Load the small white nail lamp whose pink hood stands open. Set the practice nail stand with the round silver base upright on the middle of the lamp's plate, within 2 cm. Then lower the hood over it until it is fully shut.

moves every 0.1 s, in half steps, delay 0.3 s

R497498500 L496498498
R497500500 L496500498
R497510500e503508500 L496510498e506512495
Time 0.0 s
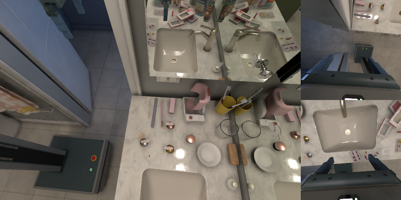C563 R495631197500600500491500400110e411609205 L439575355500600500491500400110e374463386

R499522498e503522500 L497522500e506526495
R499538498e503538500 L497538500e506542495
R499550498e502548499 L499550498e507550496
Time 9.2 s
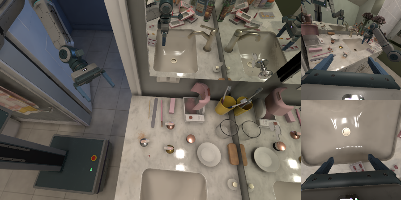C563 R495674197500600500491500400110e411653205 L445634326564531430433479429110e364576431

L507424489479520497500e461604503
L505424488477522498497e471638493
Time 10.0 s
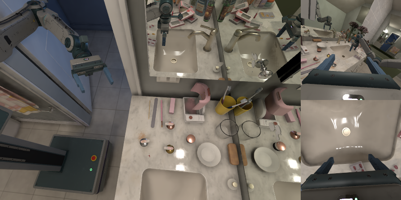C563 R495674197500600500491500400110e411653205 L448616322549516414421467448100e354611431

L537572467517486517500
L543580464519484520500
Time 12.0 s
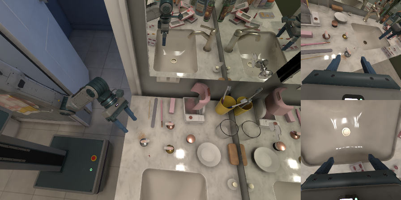C563 R495675197500600500491500400110e411653205 L476663294556568452460470413064e377685327

hold
L498498501
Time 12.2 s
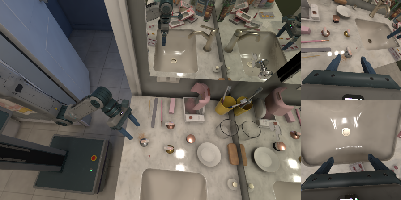C563 R495675197500600500491500400110e411653205 L478667292555571456464473411064e377684321

hold
hold
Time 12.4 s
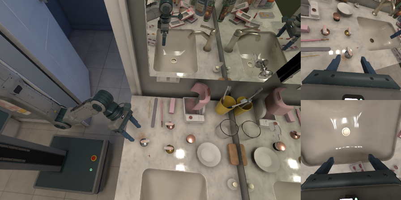C563 R495675197500600500491500400110e411653205 L479668291554573459466474409064e377683316

L511514494500498500497
L522532489500496500494
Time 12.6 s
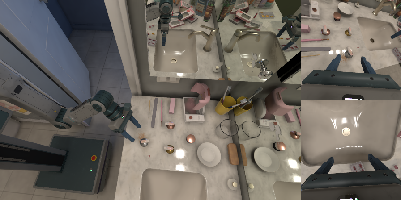C563 R495675197500600500491500400110e411653205 L479668291554573459466474409064e377683316

L534550482
L539558478500496500490
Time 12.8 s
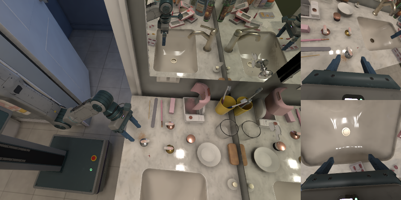C563 R495675197500600500491500400110e411653205 L479668291555573459467474409064e377683316

L539554478500496500500
L533546481
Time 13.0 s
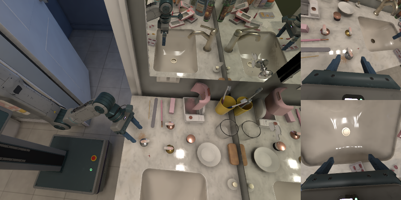C563 R495675197500600500491500400110e411653205 L481671290555573460468474409060e377683315

L526534484
L517524489
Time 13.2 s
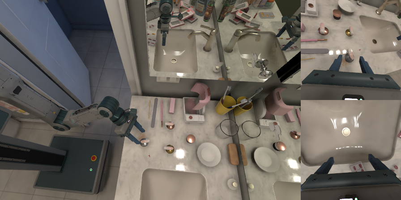C563 R495675197500600500491500400110e411653205 L485676288555573460469474409054e377683314

L509512492
L503504497499500498497
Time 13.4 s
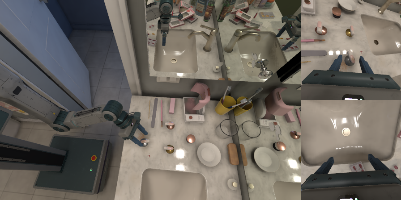C563 R495675197500600500491500400110e411653205 L488680286555573461469474408054e377683313

hold
hold
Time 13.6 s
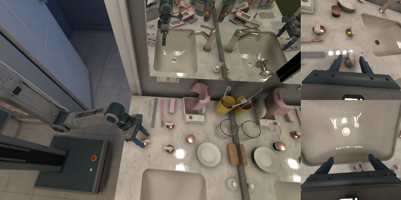C563 R495675197500600500491500400110e411653205 L489683285555573461469474408054e378683312

hold
L497498500500500500460
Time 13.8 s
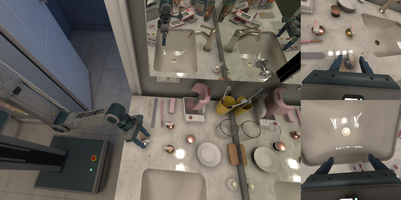C563 R495675197500600500491500400110e411653205 L490683285556573461469474408054e378682312

L497498500500500500460
L497498500500500500479
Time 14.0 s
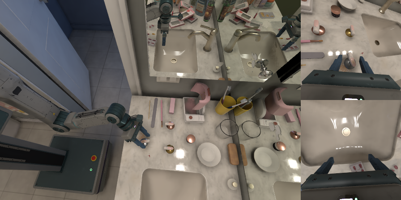C563 R495675197500600500491500400110e411653205 L490683285556573460469474409051e377683312

L498498501
hold
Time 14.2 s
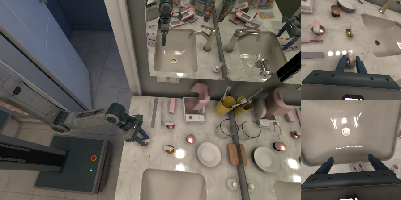C563 R495675197500600500491500400110e411653205 L489683285556573460469474409020e377683312

L498498501500500500494
L498498501500500500504
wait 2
